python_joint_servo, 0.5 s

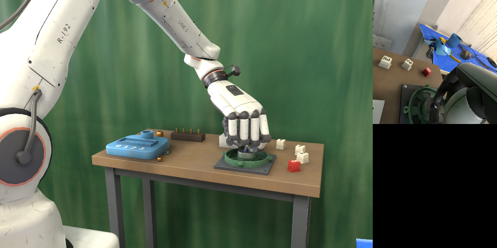R joints 14 32 89 -65 94 100, 569 -272 30, -1 -4 -100, -60 -80 4, 4, tips 25 48 153, 26 85 155, 9 62 105, -14 57 94, -30 55 85. Torso joints 447. Camera -265 -370 315, 93 29 -24, 29 -96 -3
arm.servo_j([0.243, 0.559, 1.561, -1.134, 1.634, 1.740])
arm.gripper.move(0.004)
arm.move_thumb(0.025, 0.048, 0.153)
arm.move_index(0.026, 0.085, 0.155)
arm.move_middle(0.009, 0.062, 0.105)
arm.move_ring(-0.014, 0.057, 0.094)
arm.move_little(-0.030, 0.055, 0.085)
torso.move(0.447)

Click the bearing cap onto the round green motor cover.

arm.servo_j([0.242, 0.573, 1.574, -1.127, 1.616, 1.759])
arm.gripper.move(0.000)
arm.move_thumb(0.025, 0.054, 0.152)
arm.move_index(0.026, 0.080, 0.154)
arm.move_middle(0.009, 0.061, 0.099)
arm.move_ring(-0.014, 0.057, 0.088)
arm.move_little(-0.029, 0.057, 0.079)
torso.move(0.446)
